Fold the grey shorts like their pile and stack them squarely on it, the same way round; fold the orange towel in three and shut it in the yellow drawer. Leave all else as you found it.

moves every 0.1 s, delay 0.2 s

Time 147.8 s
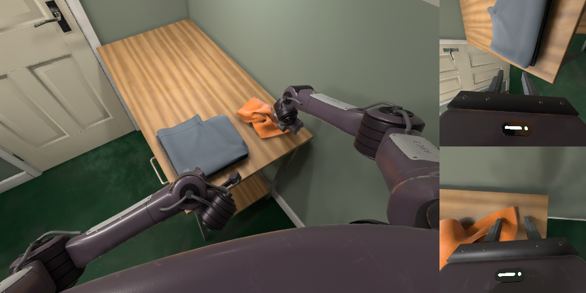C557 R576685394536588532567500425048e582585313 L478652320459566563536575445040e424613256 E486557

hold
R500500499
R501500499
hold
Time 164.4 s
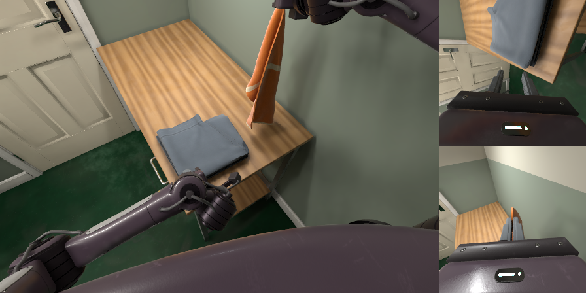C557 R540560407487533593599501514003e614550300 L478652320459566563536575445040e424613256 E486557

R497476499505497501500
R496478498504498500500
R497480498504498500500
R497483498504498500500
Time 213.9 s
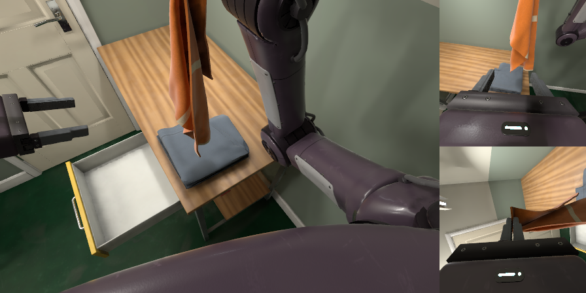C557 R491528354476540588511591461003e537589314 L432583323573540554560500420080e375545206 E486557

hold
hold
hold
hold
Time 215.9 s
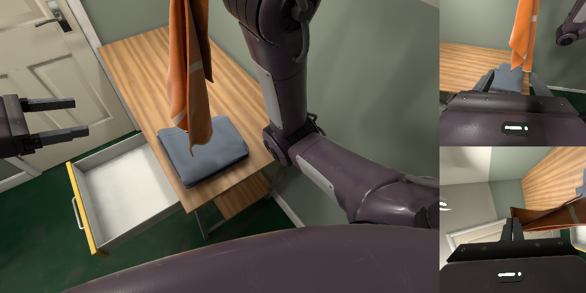C557 R491528354476540588510591461003e538589314 L432583323573541554560500420080e375545206 E486557

hold
hold
hold
hold
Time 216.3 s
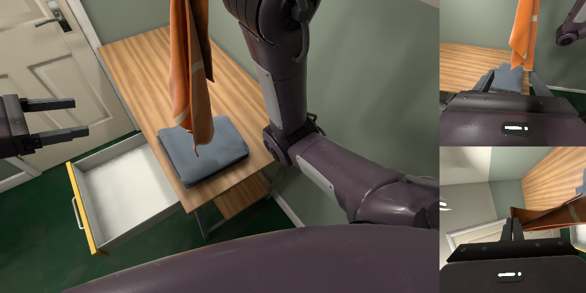C557 R491528354476540588510591461003e538589314 L432583323573541554560500420080e375545206 E486557

hold
hold
hold
hold
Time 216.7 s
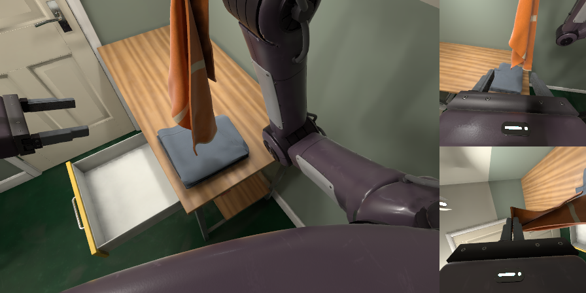C557 R491528354476540588510591461003e538589314 L432583323573541554560500420080e375545206 E486557

hold
hold
hold
hold
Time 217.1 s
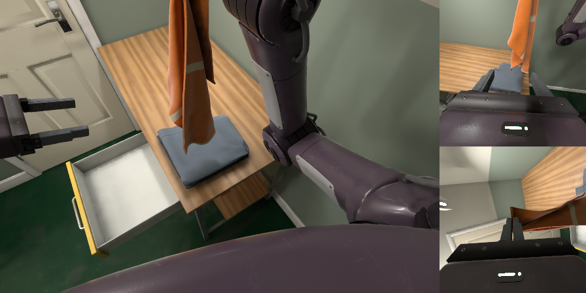C557 R491528354476540588510591461003e538589314 L432583323573541554560500420080e375545206 E486557

hold
hold
hold
hold
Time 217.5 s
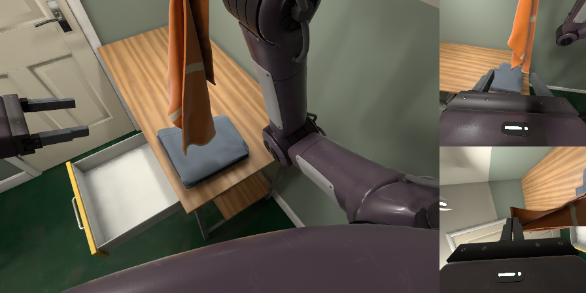C557 R491528354476540588510591461003e538589314 L432583323573541554560500420080e375545206 E486557

hold
hold
hold
hold
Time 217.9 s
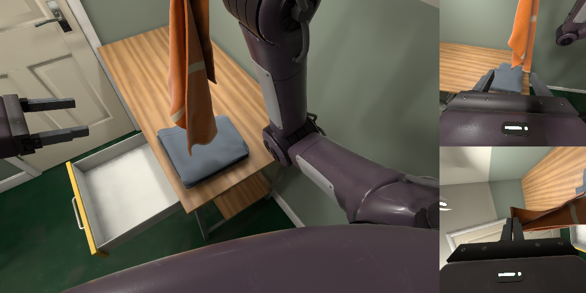C557 R491528354476540588510591461003e538589314 L432583323573541554560500420080e375545206 E486557

hold
hold
hold
hold
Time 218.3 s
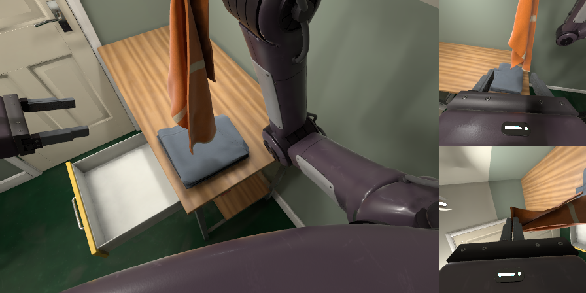C557 R491528354476540588510591461003e538589314 L432583323573541554560500420080e375545206 E486557

hold
hold
hold
hold
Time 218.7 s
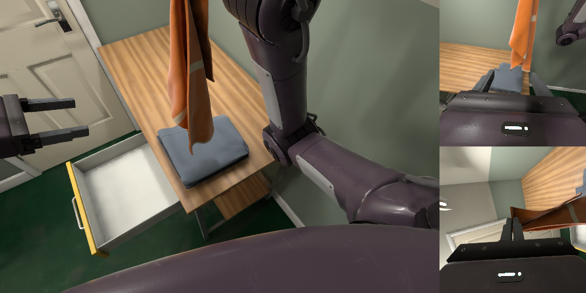C557 R491528354476540588510591461003e538589314 L432583323573541554560500420080e375545206 E486557

hold
hold
hold
hold
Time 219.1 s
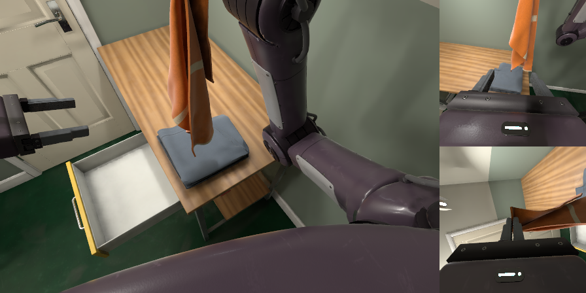C557 R491528354476540588510591461003e538589314 L432583323573541554560500420080e375545206 E486557

hold
hold
hold
hold
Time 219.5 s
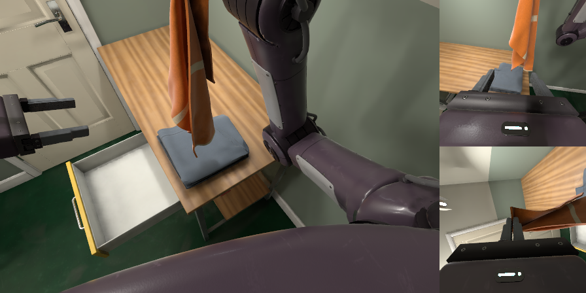C557 R491528354476540588510591461003e538589314 L432583323573541554560500420080e375545206 E486557

hold
hold
hold
hold
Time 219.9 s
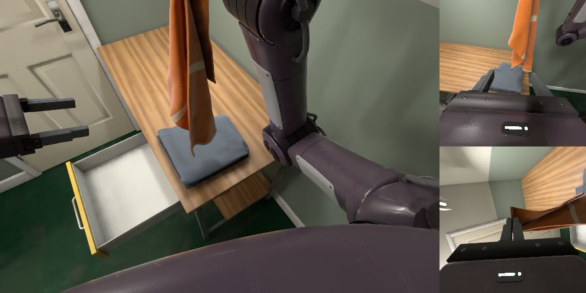C557 R491528354476540588510591461003e538589314 L432583323573541554560500420080e375545206 E486557

hold
hold
hold
hold
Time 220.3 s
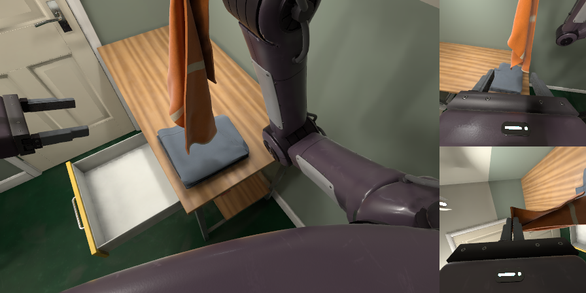C557 R491528354476540588510591461003e538589314 L432583323573541554560500420080e375545206 E486557

hold
hold
hold
hold
hold
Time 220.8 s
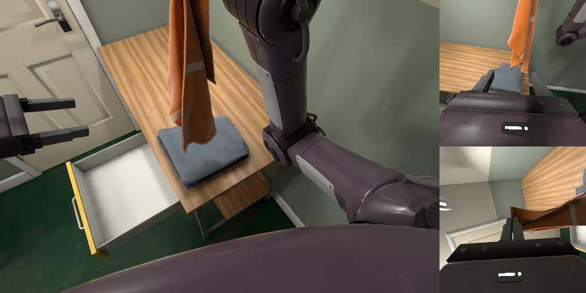C557 R491528354476540588510591461003e538589314 L432583323573541554560500420080e375545206 E486557

hold
hold
hold
hold
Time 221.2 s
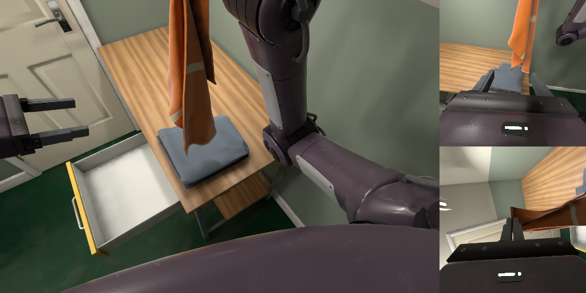C557 R491528354476540588510591461003e538589314 L432583323573541554560500420080e375545206 E486557

hold
hold
hold
hold
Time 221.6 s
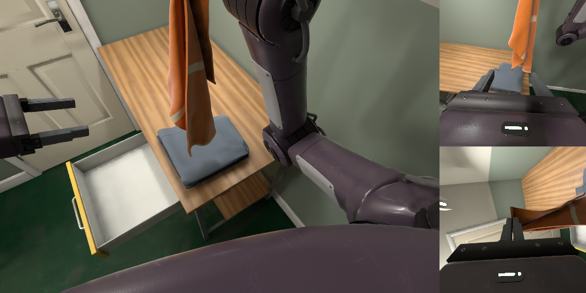C557 R491528354476540588510591461003e538589314 L432583323573541554560500420080e375545206 E486557

hold
hold
hold
hold
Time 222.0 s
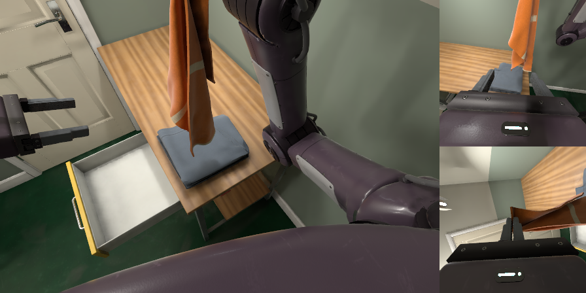C557 R491528354476540588510591461003e538589314 L432583323573541554560500420080e375545206 E486557

hold
hold
hold
hold
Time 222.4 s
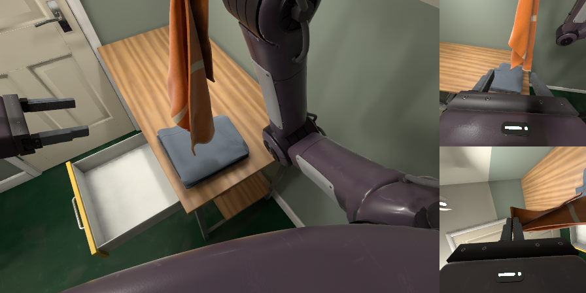C557 R491528354476540588511591461003e538589314 L432583323573541554560500420080e375545206 E486557

hold
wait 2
R502501503504497496500
R502502507508494491500
R502503508510493490500
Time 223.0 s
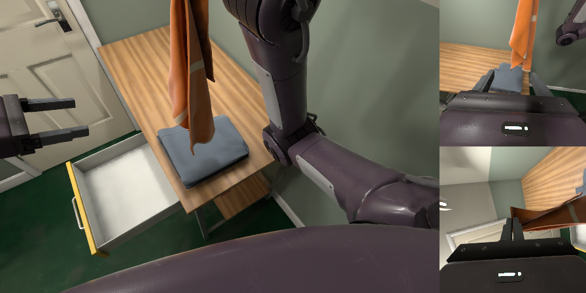C557 R491528354476540588510591461003e538589314 L432583323573541554560500420080e375545206 E486557

R502502508511493490500
R502502508511493490500
R502501507510494490500
R501501506510494490500
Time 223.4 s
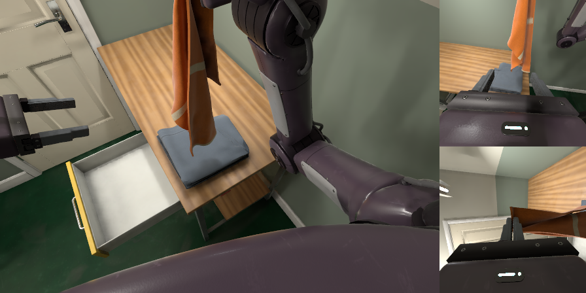C557 R491530358472531591527593476003e543594312 L432583323573541554560500420080e375545206 E486557

R501501506510493490500
R501501506510493490500
R501500505510493490500
R501500504510493490500
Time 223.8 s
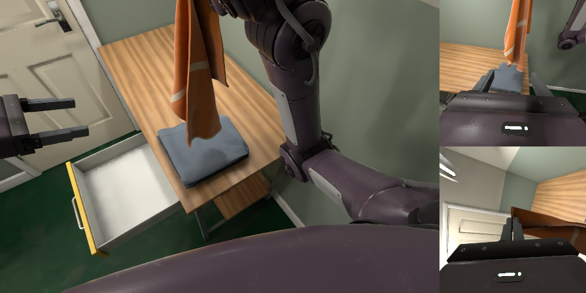C557 R491531362467522592543590494003e549599309 L432583323573540554560500420080e375545206 E486557

R501499504510493490500
R501499504510494488500
R501499503510495487500
R501499503509496486500
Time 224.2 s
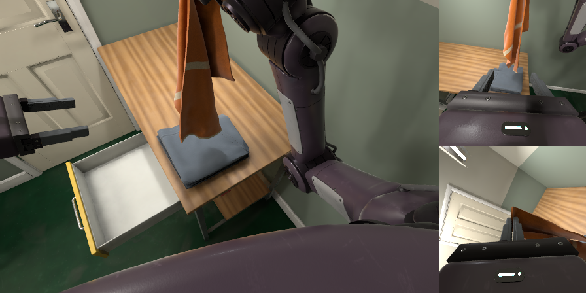C557 R490531364460513591557581513003e551603305 L432583323573541554560500420080e375545206 E486557

R502499503508496486500
R501499503509495486500
R501499502509495486500
R502499502509496486500
